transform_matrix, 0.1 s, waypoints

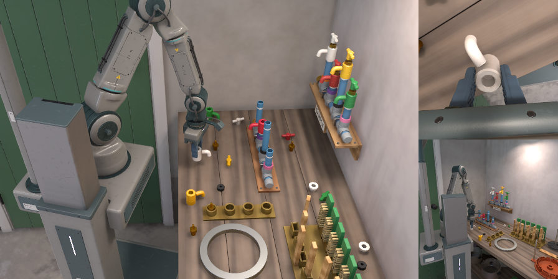R 261 -253 839, 0 0 -100, -99 12 0, 30. Base. Camera -893 -564 1898, 75 17 -64, 23 -97 1
matrix: -0.120 -0.993 -0.001 0.261 -0.993 0.120 0.000 -0.253 0.000 0.001 -1.000 0.839; gripper: 0.030
base: 0.000 0.000 0.000

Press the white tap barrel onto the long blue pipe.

matrix: 0.271 -0.962 0.005 0.285 -0.962 -0.271 -0.007 -0.277 0.008 -0.003 -1.000 0.865; gripper: 0.000
